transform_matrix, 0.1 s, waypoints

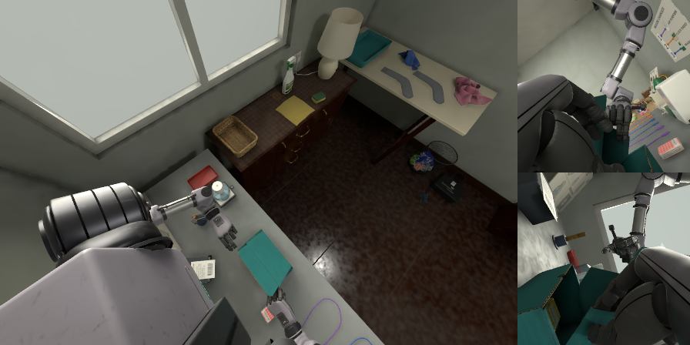R 154 -112 134, 48 58 -66, -34 81 47, 5, tips 15 34 124, 21 53 126, 5 56 124, -12 41 60, -27 39 55. L 114 139 197, -2 -72 -69, -3 69 -72, 36, tips 15 -21 124, 23 -73 125, 5 -72 125, -11 -40 66, -27 -38 60. Base. Camera 198 46 1011, 26 31 -91, 77 -64 0
right matrix: -0.809 -0.342 0.478 0.154 0.001 0.813 0.583 -0.112 -0.587 0.472 -0.658 0.134; gripper: 0.005; thumb: 0.015 0.034 0.124; index: 0.021 0.053 0.126; middle: 0.005 0.056 0.124; ring: -0.012 0.041 0.060; little: -0.027 0.039 0.055
left matrix: -0.999 -0.026 -0.021 0.114 -0.003 0.693 -0.721 0.139 0.033 -0.720 -0.693 0.197; gripper: 0.036; thumb: 0.015 -0.021 0.124; index: 0.023 -0.073 0.125; middle: 0.005 -0.072 0.125; ring: -0.011 -0.040 0.066; little: -0.027 -0.038 0.060
base: 0.000 0.000 0.000

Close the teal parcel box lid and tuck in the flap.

right matrix: -0.810 -0.343 0.476 0.155 0.000 0.811 0.585 -0.111 -0.587 0.474 -0.657 0.134; gripper: 0.000; thumb: 0.016 0.037 0.124; index: 0.021 0.047 0.124; middle: 0.005 0.055 0.125; ring: -0.012 0.042 0.058; little: -0.028 0.039 0.054
left matrix: -0.981 -0.133 -0.143 0.119 0.020 0.661 -0.750 0.136 0.194 -0.739 -0.645 0.204; gripper: 0.035
